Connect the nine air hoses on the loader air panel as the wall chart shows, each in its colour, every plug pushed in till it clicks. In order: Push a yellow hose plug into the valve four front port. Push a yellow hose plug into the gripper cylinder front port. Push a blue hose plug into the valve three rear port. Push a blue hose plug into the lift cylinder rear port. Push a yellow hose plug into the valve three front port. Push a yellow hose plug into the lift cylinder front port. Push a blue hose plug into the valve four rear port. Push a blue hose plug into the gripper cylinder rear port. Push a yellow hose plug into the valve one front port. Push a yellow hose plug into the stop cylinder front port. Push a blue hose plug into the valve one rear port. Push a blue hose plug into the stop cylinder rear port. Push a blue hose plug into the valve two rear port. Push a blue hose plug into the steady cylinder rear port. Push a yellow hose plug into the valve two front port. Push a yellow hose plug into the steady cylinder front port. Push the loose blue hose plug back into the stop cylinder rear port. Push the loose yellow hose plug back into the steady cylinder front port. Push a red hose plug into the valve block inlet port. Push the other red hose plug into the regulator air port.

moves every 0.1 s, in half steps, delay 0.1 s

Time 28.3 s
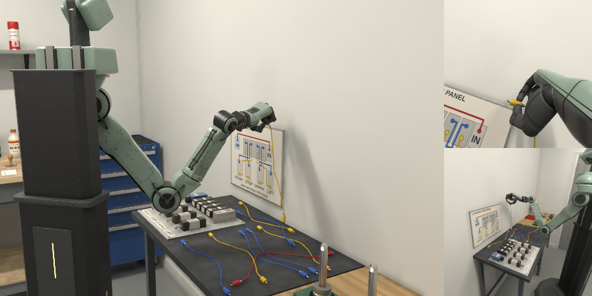C511 R549557678548559565560424524001t523541628i524568631m508554576r487552567e452614620

hold
hold
hold
hold
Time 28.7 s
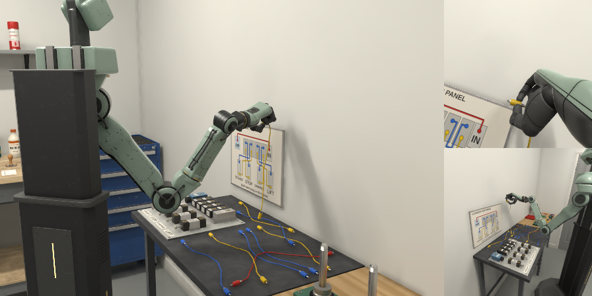C511 R549557678548559565560424524001t523541628i524568631m508554576r487552567e452614620

hold
hold
hold
Ri501493496
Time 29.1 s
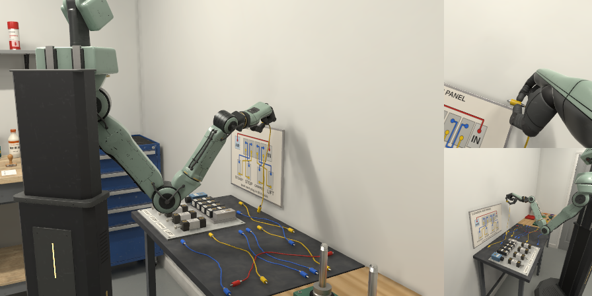C511 R549557678548559565560424524001t523541628i524568631m508554576r487552567e452614620

hold
hold
hold
hold
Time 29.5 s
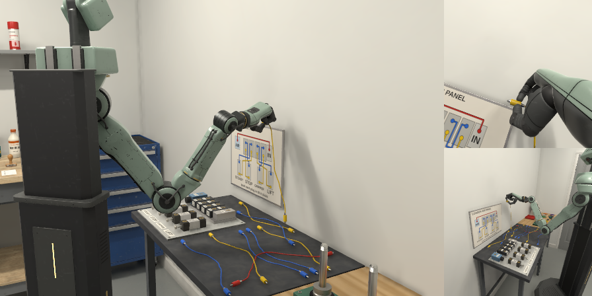C511 R549557678548559565560424524001t523541628i524568631m508554576r487552567e452614620

hold
hold
hold
hold
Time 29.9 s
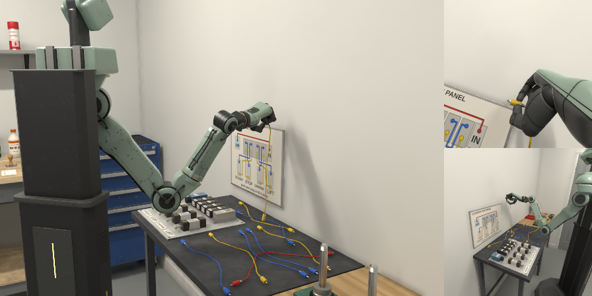C511 R549557678548559565560424524001t523541628i524568631m508554576r487552567e452614620

hold
hold
hold
hold
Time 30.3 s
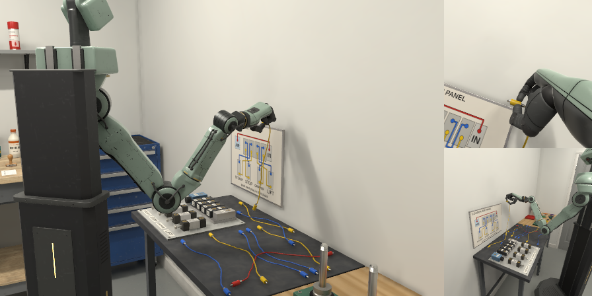C511 R549557678548559565560424524001t523541628i524568631m508554576r487552567e452614620

hold
hold
hold
hold
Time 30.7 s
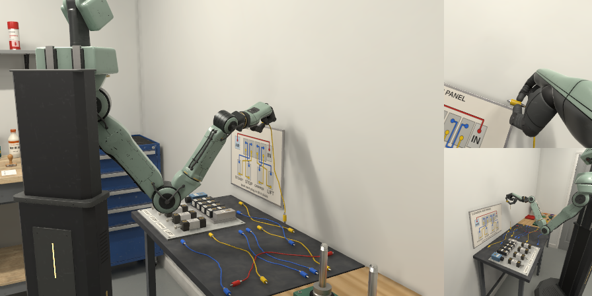C511 R549557678548559565560424524001t523541628i524568631m508554576r487552567e452614620

hold
R495500503
R488500508
R480500519
